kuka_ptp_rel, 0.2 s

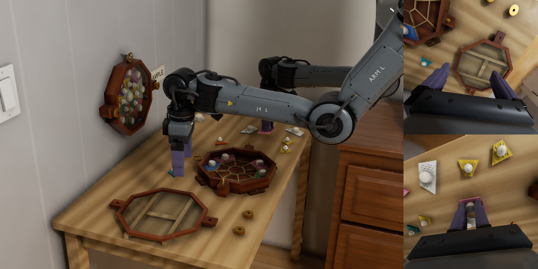R joints -9 -1 14 101 32 -92 -27, 347 -374 46, 0 0 -100, 34 94 0, 21. L joints 24 -6 -13 74 0 -99 15, 556 109 138, 0 0 -100, 0 100 0, 94. Torso joints 633. Base. Camera 341 1192 719, 14 -90 -42, -99 -15 0

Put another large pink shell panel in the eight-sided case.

R: PTP_REL {A1 -1.63, A2 2.68, A3 -5.42, A4 4.48, A5 0.25, A6 -3.59, A7 -2.82}
R: GRIP(0.3)
L: PTP_REL {A1 0.03, A2 0.00, A3 0.01, A4 -0.13, A5 0.00, A6 0.11, A7 0.00}
